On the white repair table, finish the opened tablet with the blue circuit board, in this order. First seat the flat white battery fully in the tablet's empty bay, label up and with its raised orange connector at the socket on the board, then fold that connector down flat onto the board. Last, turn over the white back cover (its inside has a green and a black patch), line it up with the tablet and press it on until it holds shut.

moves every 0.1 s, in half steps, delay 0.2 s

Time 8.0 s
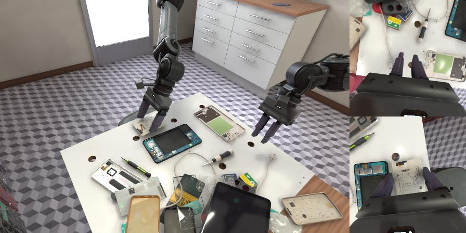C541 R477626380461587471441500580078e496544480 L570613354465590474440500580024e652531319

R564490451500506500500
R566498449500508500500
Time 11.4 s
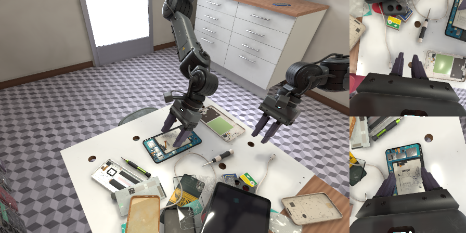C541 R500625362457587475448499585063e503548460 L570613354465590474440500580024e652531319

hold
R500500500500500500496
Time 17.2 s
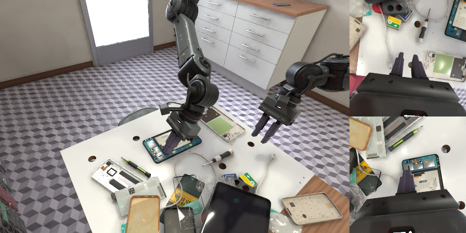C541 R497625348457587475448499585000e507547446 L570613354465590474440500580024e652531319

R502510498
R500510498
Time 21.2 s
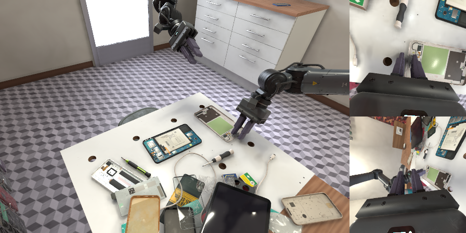C541 R520572404542534416449585509022e501517532 L560628371465590473440500580021e639548334

hold
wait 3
L500498500500500500479
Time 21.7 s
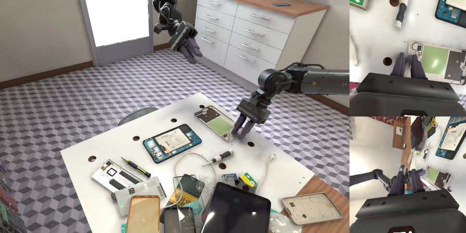C541 R520572404542534416449585509022e501517532 L560628371465590474441500580021e639548334

hold
hold
hold
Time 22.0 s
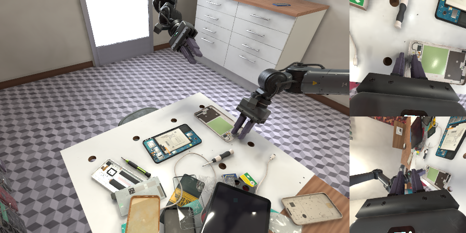C541 R520572404542534416449585509022e501517532 L560628371465590474441500580021e639548334

hold
hold
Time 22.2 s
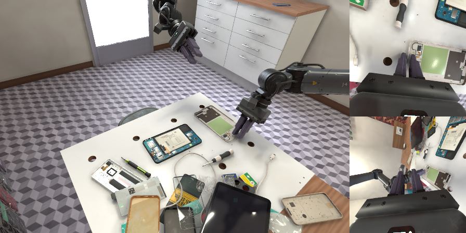C541 R520572404542534416449585509022e501517532 L560628371465590474441500580006e639547334

L498496500
L494480501500504502500
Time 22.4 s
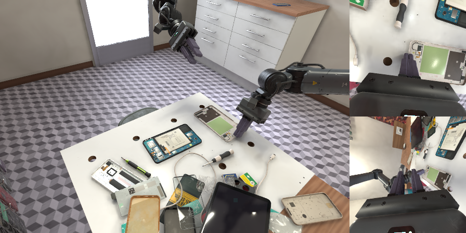C541 R520572404542534416449585509022e501517532 L560628371465590474441500580000e639547334

L484456500498514504500
L460420500491536511500
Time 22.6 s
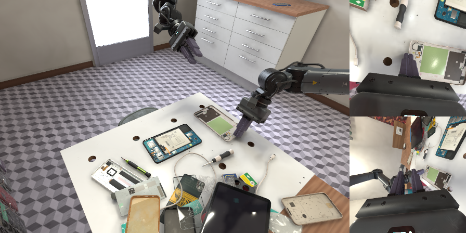C541 R520572404542534416449585509022e501517532 L560627371465590474441500581000e639547334

L434392499486558519500
L419386501481572522500
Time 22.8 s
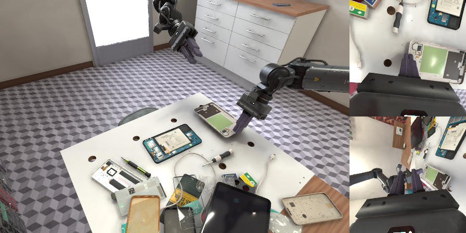C541 R520572404542534416449585509022e501517532 L557621371460588475448500585000e638547332

L413394503481578524500
L413404507481578524500
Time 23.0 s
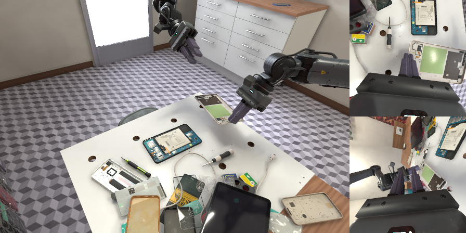C541 R520572404542534416449585509022e501517532 L549608371448583482471503596000e635543325

L419414507481578524500
L419420509483580524500
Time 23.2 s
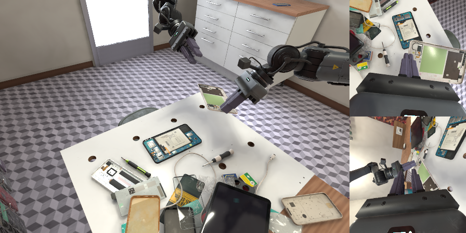C541 R520572404542534416449585509022e501517532 L539596371437577493500509600000e634536316

L417418509481586524500
L419420507481588524500
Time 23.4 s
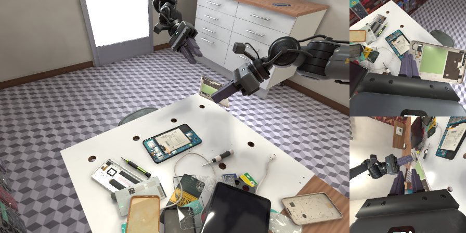C541 R520572404542534416449585509022e501517532 L530587372429571507528518594000e632529309

L429432504484576520500
L449448504488556515500
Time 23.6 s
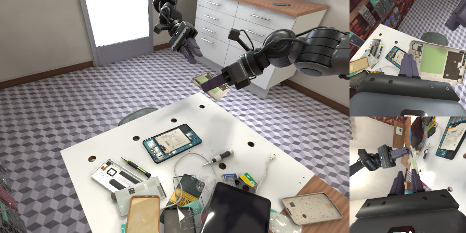C541 R520572404542534416449585509022e501517532 L521578374428565526555529578000e627521302

L475474503495530508500
L492494499
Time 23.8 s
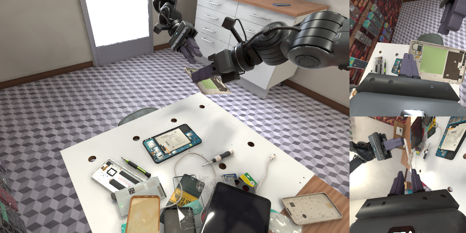C541 R520572404542534416449585509022e501517532 L514571374432562540570538560000e620515298

L500500500
hold
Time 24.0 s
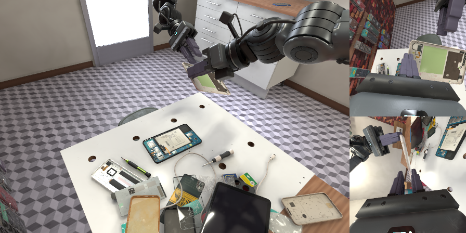C541 R520572404542534416449585509022e501517532 L512569374435561545574540553000e617512297

R500502496
R506510485498500504500
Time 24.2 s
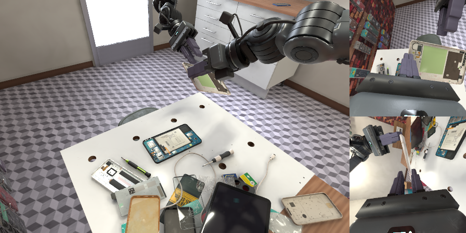C541 R520572404542534416449585509022e501517532 L512569374435561545574540553000e616512297

R513516475497498506500
R515516471497498506500
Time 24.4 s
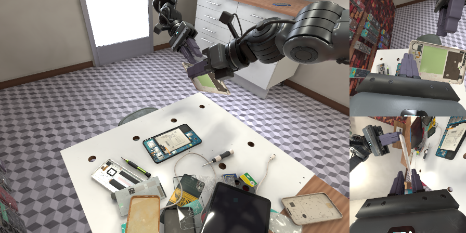C541 R520572403542534416448585509022e501517531 L512569374435561545574540553000e616512297

R511514471
R511512477
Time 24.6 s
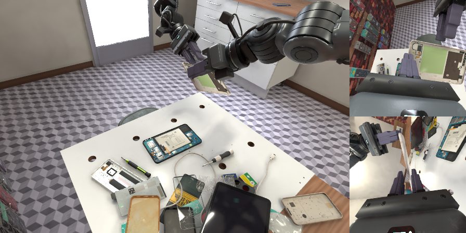C541 R522574400542534416446584507022e502521529 L512569374435561545574540553000e616512297

R508508483
hold
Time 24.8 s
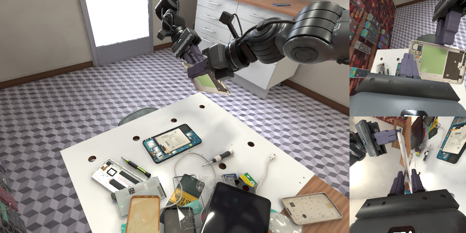C541 R523576397542534416445584507022e503525527 L512569374435561545574540553000e616512297

R500500498
R500498500500500500495
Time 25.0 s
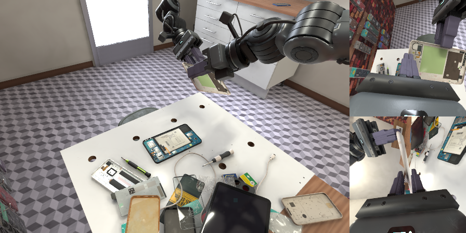C541 R524577396542534416445583507022e503527525 L512569374435561545574540553000e616512297

hold
R500500500
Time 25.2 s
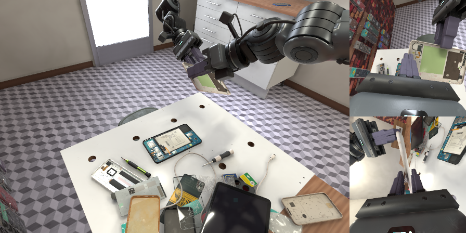C541 R524577396542534416445583507022e504527525 L512569374435561545574540553000e617512297

hold
hold
R500500500500500500495
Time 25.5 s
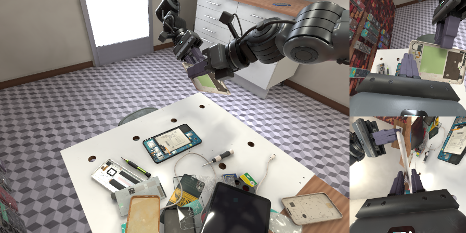C541 R524576396542534416445583507022e503527525 L512569374435561545574540553000e617512297

hold
R500500500500500500497
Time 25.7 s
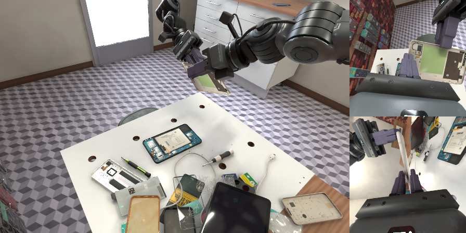C541 R524577396542534416445583507017e503527525 L512569374435561545574540553000e617512297

hold
R500500500500500500497
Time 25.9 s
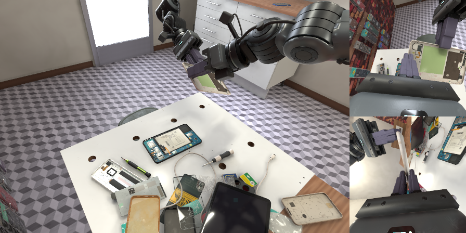C541 R524577396542534416445583507012e503527525 L512569374435561545574540553000e617512297

hold
hold
